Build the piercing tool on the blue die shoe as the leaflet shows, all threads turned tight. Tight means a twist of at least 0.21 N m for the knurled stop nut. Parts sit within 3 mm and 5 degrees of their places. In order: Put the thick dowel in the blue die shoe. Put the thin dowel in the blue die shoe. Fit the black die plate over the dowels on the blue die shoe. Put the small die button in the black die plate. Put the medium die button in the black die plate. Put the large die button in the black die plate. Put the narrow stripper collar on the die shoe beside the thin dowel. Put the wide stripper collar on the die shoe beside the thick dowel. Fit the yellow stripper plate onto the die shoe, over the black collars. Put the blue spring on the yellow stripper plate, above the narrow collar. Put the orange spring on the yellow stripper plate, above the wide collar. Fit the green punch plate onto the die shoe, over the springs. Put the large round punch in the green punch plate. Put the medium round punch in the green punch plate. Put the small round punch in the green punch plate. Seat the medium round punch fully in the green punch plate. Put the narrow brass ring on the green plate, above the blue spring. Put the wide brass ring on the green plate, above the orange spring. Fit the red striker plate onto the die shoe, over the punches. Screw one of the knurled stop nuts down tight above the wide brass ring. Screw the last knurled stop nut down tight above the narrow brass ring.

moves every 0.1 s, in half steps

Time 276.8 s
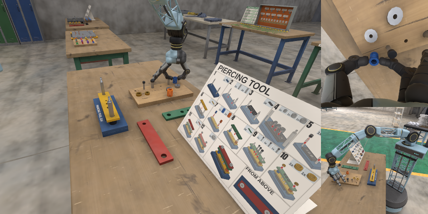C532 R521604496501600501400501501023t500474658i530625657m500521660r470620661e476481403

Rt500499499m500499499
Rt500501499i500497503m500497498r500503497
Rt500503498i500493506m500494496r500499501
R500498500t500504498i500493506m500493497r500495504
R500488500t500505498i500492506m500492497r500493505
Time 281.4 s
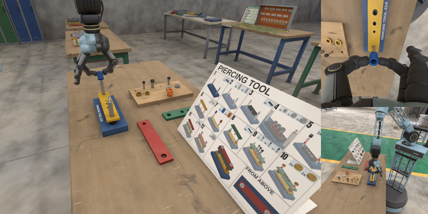C532 R432575439499600500409499459020t500475657i530596676m500518660r470594676e451405385

R501516502
R500514500
R500514500
R500520500
R500528500
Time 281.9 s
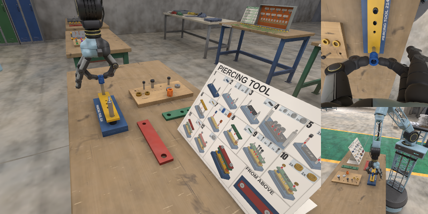C532 R432580439499600500409499459020t500475657i530596676m500518660r470594676e451408389

R500538500
R500546500
R500548500
R502542499
R500530500
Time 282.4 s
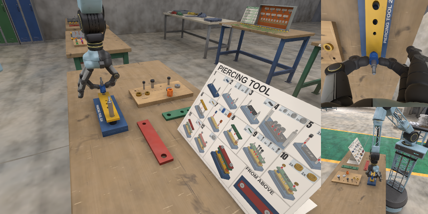C532 R432592439498600500409498459020t500475657i530596676m500518660r470594676e450416398

R500518500
R500508500
hold
hold
hold
hold
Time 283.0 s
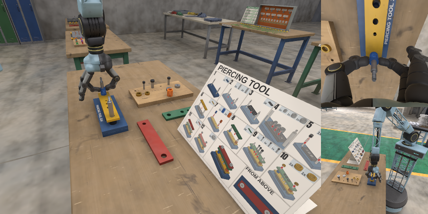C532 R432594439499600500409499459020t500476657i530596676m500518660r470594676e449417400

R500502500
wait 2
R500502500500496500500t500503499m500494497
R500502500500494500500t500501500m500498499
R500502500500498500500t500499500m500500501
R500500500500504500500m500501500
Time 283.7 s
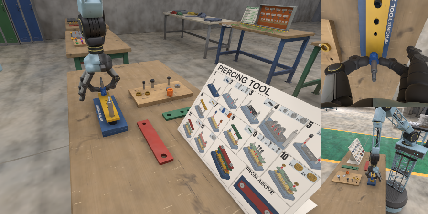C532 R432594439499600500410499457021t500475657i530596676m500519660r470594676e449418400

R500498500t500499500
R500496500t500499500m500501500
R500492500t500496500m500503500
R500486500t500492502i500510495m500509500r500510495
R502476499t500492501i500517490m500510500r500519489
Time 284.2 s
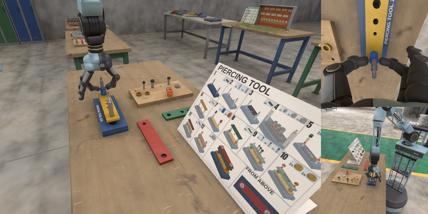C532 R432593439499600500409499458028t500472657i530597676m500523660r470596676e449416398

R502466499t500495500i500517490m500507500r500520489
R503448500500504500500t500499500i500515490r500519487
R507434502500506500500i500514489r500512491
R516422505500510500500t500501500r500509493
R533418507500512500500i500507494
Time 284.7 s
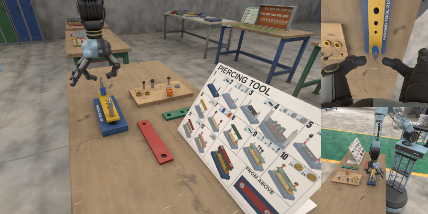C532 R434577440499600500407500463039t500468658i530621660m500530660r470621660e450406387

R560432512500514500500r500503497
R585456518498516501500
R598490523498516501500e556524467
R604518523500518500500r500501499
R604532523500518500500
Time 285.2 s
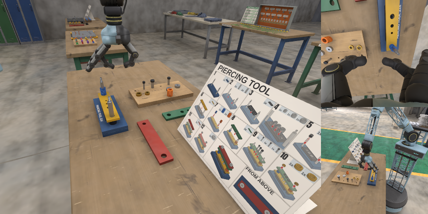C532 R457569445499600500403499477039t500468658i530624657m500530660r470624657e461407376

R603534522499518498500
R603534519500518497500
R603534522502520499500
R603532522502518499500
R601534520500516497500
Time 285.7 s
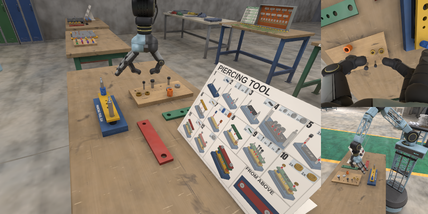C532 R485578451499600500400499494039t500468658i530624657m500530660r470625657e474422376

R599536520500516497500
R594538521500516497500
R585540518500512497500
R568544516500508497500e528560506
R545544509500506497500
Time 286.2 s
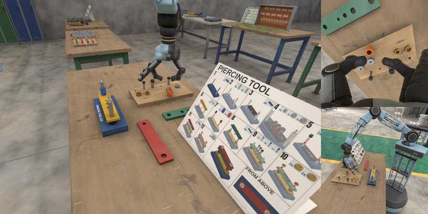C532 R509589456499600499400499507039t500468658i530624657m500530660r470625657e483439378

R525542506
R508532504
R501522502
R500510500502500499500
hold
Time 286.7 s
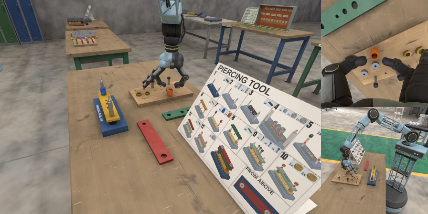C532 R512596457500600499400500508039t500468658i530624657m500530660r470625657e485446380

hold
hold
hold
R499512498
R496524498
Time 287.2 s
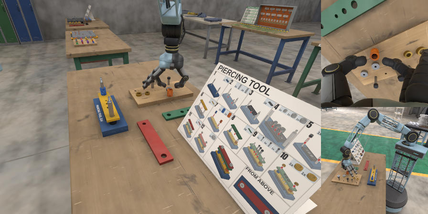C532 R512598457500600500400500508039t500468658i530624657m500530660r470625657e485446380

R497530500503500500500
R500528500
R500522497
R499516498
hold
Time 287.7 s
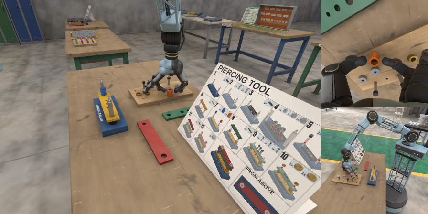C532 R512604456500600501400500508039t500468658i530624657m500530660r470625657e486450381

hold
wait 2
Rt500502500m500498500
Rt500505500m500495500
hold
Rt500504500m500495500
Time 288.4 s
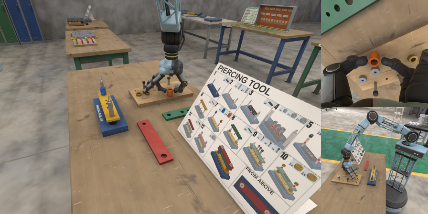C532 R512604456500600501400500508032t500471658i530624657m500526660r470625657e486451381

Rt500503500m500495500
Rm500495500
Rt500503500m500495500
Rt500499500m500498499r500499501
Rt500501498i500496504m500495497r500496504
